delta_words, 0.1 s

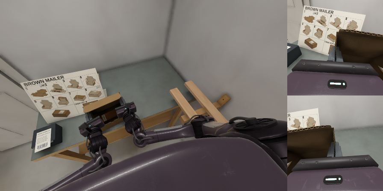R -141 578 383, -42 18 89, 90 4 42, 2. L -321 578 281, -54 17 82, 83 -4 56, 2. Base. Head -20 54. Camera 736, 0 81 58, 100 0 0

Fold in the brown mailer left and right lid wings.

R right 6 down 14 near 9 tipaway 7 tipleft 4 close 2 L right 5 down 12 near 9 tipaway 7 tipleft 4 close 2 B500500500
